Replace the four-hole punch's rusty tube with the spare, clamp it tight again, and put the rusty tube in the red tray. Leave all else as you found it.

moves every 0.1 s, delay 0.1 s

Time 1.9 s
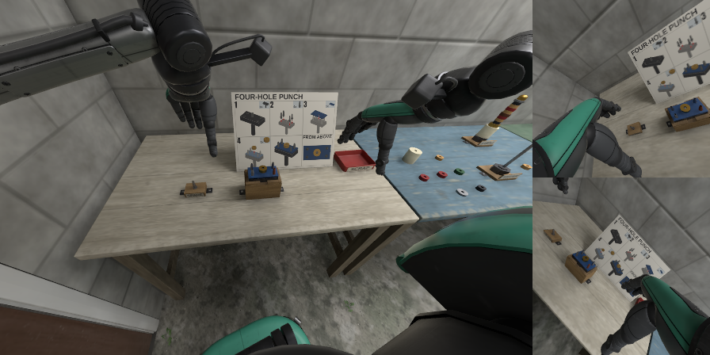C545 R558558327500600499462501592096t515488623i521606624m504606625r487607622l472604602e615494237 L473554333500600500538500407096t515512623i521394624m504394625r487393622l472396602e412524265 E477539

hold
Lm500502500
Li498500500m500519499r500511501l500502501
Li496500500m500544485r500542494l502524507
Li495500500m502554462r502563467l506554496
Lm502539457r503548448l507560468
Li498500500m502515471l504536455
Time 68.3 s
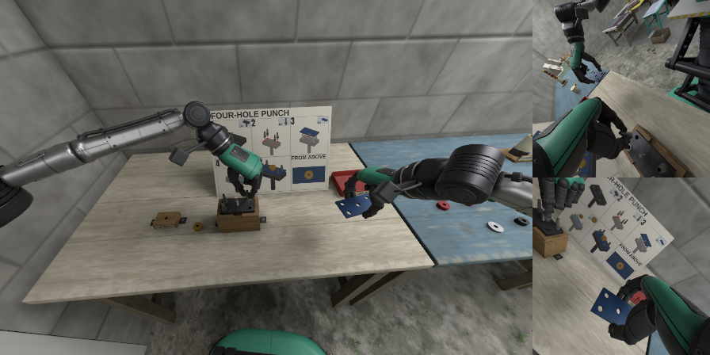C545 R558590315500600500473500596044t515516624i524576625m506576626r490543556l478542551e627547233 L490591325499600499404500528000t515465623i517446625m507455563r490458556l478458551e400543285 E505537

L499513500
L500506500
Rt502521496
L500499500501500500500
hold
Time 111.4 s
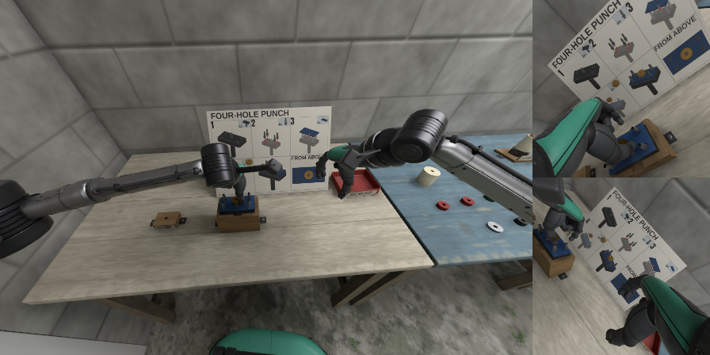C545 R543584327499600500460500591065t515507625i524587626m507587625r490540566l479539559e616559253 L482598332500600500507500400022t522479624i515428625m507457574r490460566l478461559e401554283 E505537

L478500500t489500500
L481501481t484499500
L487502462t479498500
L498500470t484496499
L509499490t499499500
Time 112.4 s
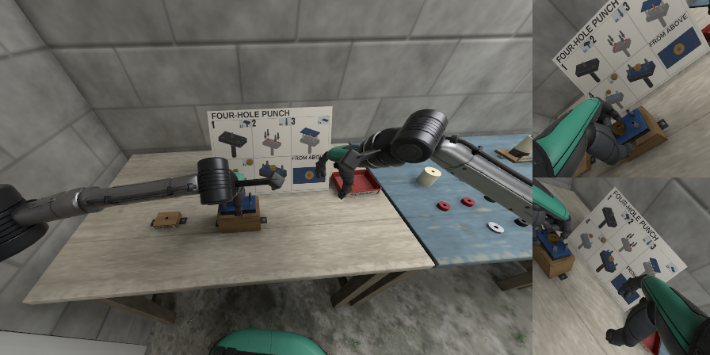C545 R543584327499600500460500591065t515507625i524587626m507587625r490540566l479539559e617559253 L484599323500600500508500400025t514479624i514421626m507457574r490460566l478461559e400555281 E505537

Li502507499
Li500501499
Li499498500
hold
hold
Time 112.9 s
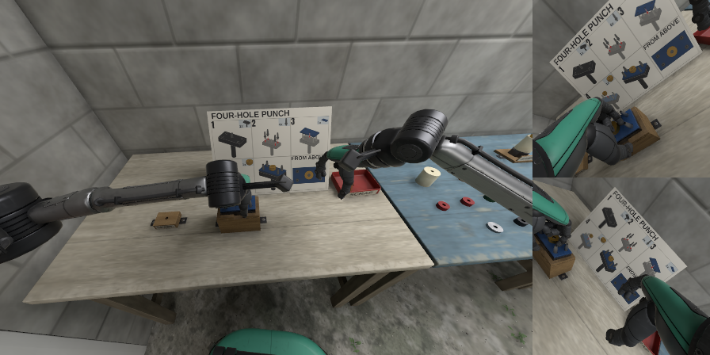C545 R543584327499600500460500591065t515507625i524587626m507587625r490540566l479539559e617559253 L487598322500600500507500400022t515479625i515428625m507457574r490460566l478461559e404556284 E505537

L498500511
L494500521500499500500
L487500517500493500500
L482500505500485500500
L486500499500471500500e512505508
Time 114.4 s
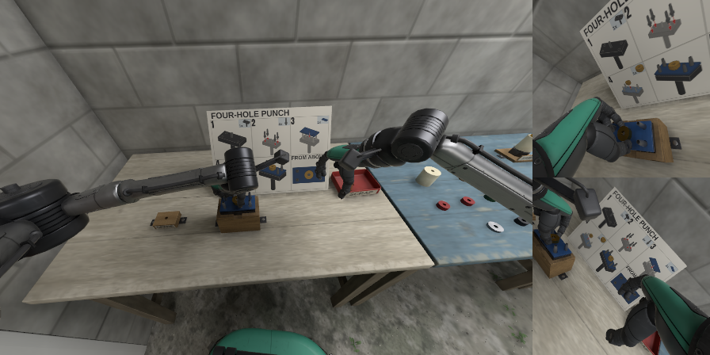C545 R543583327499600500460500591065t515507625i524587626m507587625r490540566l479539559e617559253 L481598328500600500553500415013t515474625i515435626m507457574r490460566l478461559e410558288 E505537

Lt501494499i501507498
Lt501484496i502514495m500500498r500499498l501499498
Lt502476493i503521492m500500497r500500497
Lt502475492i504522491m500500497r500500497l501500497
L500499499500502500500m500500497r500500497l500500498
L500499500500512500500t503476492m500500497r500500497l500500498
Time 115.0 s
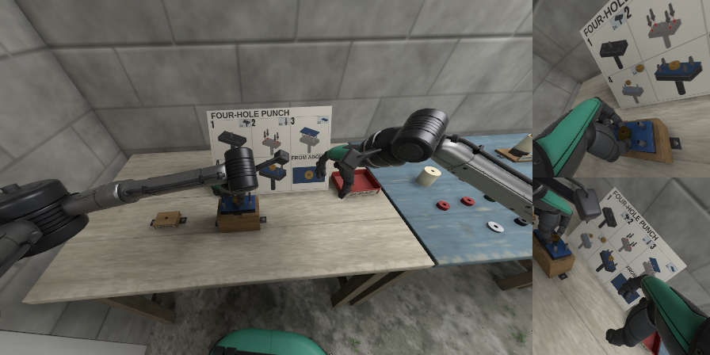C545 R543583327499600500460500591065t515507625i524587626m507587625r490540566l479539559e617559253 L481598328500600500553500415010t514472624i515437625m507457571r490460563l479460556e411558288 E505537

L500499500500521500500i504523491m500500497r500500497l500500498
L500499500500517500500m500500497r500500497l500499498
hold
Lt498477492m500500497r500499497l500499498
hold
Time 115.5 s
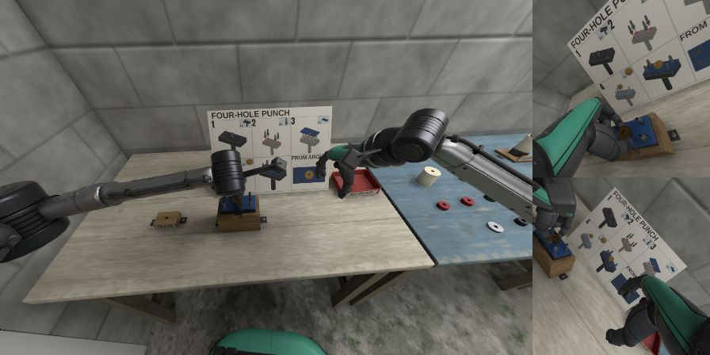C545 R543583327499600500460500591065t515507625i524587626m507587625r490540566l479539559e617559253 L481598328500600500533500406010t519472624i515437625m507456566r490460559l478459553e406556285 E505537

L501499500500502499500
L501499500500509499500t497477492m500499498r500499499l500499499
L501499500500517500500
L501499500500521500500
L500500500500520500500t495477492r499498499
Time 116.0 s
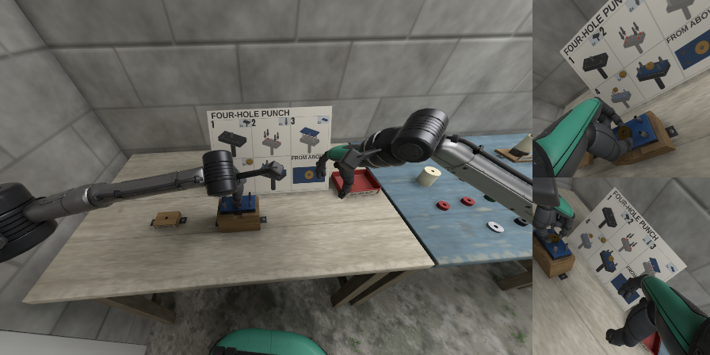C545 R543583327499600500460500591065t515507625i524587626m507587625r490540566l479539559e617559253 L481598328499600500517500402011t519472624i515437625m507455563r490458556l478458551e402555283 E505537

L500500499500513499500
hold
hold
L501499500500516500500t492478492e489491492
L501499500500529500500t494483495i503518494
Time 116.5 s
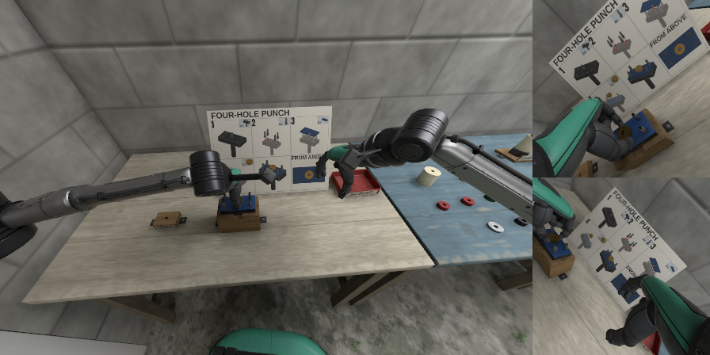C545 R543583327499600500460500591065t515507625i524587626m507587625r490540566l479539559e617559253 L481598328500600500500500400010t520471624i515437625m507455563r489457556l478458551e398554280 E505537

L500499499500522499500t498494499i501506499
Lt501500500i500499500
L498500501500502500500t501502500i500498500
L498500501t500502500i500498500
Lt499503500i500498500
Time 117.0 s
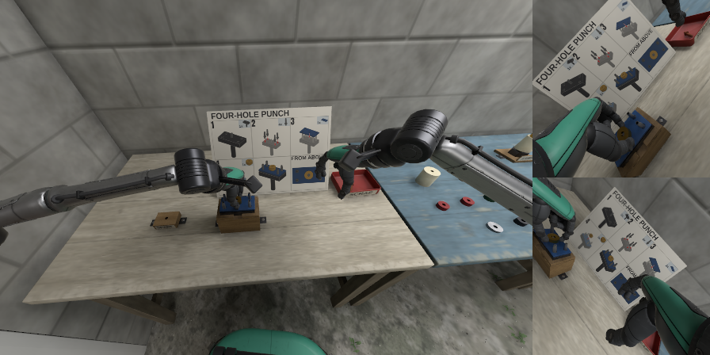C545 R543584327499600500460500591065t515507625i524587626m507587625r490540566l479539559e617559253 L481598328500600500474500403013t521473624i515435626m507455563r489457556l478458551e393551276 E505537

Lt498505500i500494500m500500502r500501501l500501501
Lt496508500i500493500m500501506
Lt496504500r500502506l500501503
Lt497501500m499500506r500501504l501502506
L500499499t498499500m499500505r500501507
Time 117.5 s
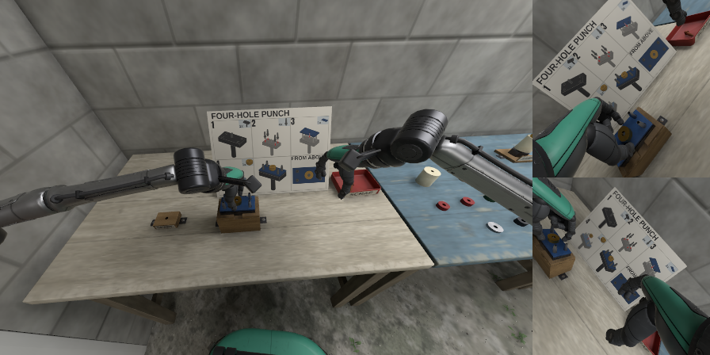C545 R543584327499600500460500591065t515507625i524587626m507587625r490540566l479539559e617559253 L481598328500600500474500403023t517480625i515427626m507456569r490459560l478459554e393551276 E505537

L500493499m500500504l500500503
L500486500m500500502r500501503l501500502
L500477500m500500502r500500502
L498472499
L485473496l500500501
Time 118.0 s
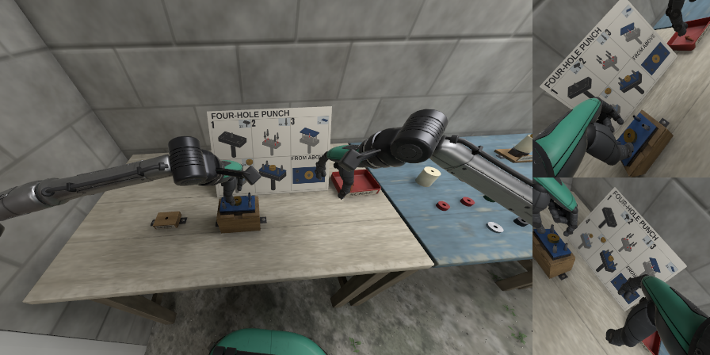C545 R543584327499600500460500591065t515507625i524587626m507587625r490540566l479539559e617559253 L480591328500600500475500403023t516479625i515427626m506457574r490460566l479461559e393549276 E505537

L470477493
L458484491
L453491489
L452494489500501500500
L452494489
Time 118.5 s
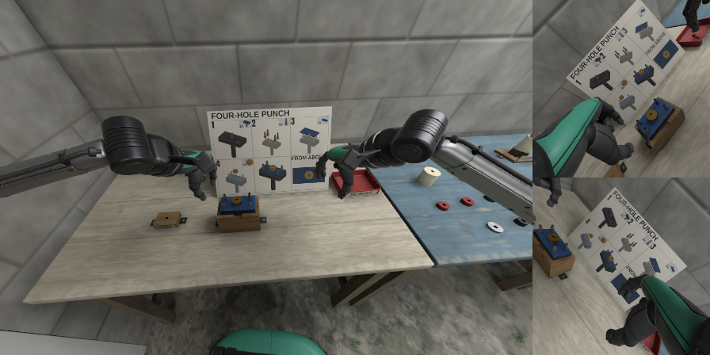C544 R543584327499600500459500591065t515507625i524587626m507587625r490540566l479539559e617559253 L462583324500600500474500403023t516479625i515427626m506457574r490460566l478461560e381541262 E505537

L451494489
L451494489
L454494490e494483450
L459495491499501500500e498488457
L469496493e500490468
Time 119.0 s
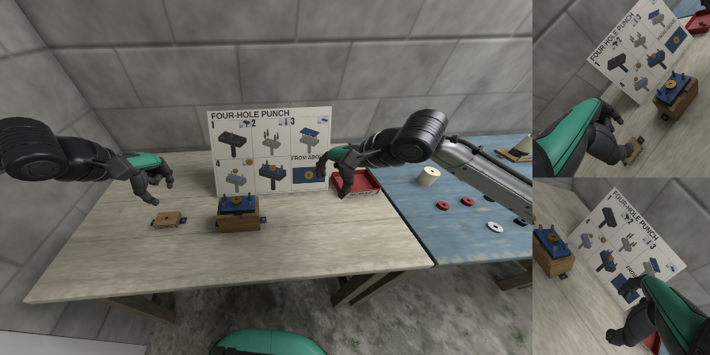C545 R543584327499600500460500591065t515507625i524587626m507587625r490540566l479539559e617559253 L436579318500600500473500404023t516479625i515427626m506457574r490460566l478461560e373530233 E505537

L479497495
L490498498500500500500
L497500500
hold
L500500500
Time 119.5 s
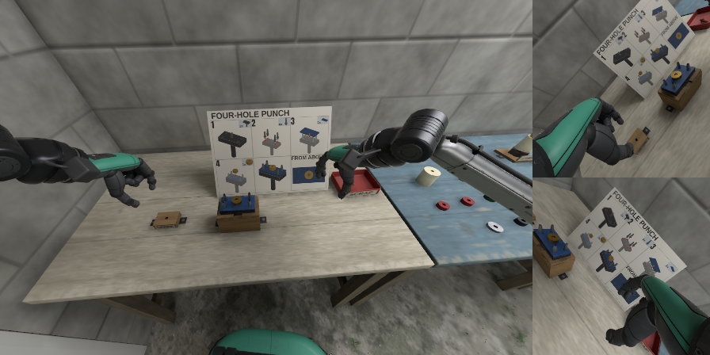C545 R543584327499600500460500591065t515507625i524587626m507587625r490540566l479539559e617559253 L429579317500600500472500404023t515479625i515427626m506457574r490460566l478461560e374526223 E505537

hold
hold
hold
hold
hold
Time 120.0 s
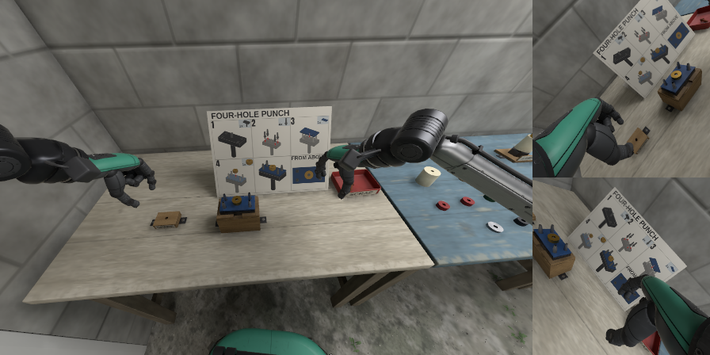C545 R543583327499600500460500591065t515507625i524587626m507587625r490540566l479539559e617559253 L429579317500600500473500404023t515479625i515427626m506457574r490460566l478461560e374526223 E505537

hold
hold
hold
hold
hold
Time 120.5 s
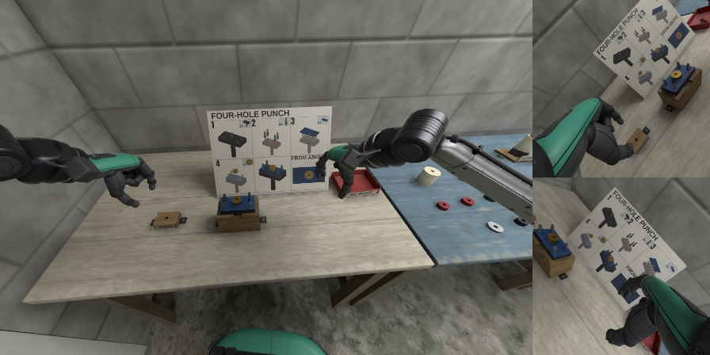C545 R543583327499600500460500591065t515507625i524587626m507587625r490540566l479539559e617559253 L429579317500600500473500404023t515479625i515427626m506457574r490460566l478461560e374526223 E505537

done
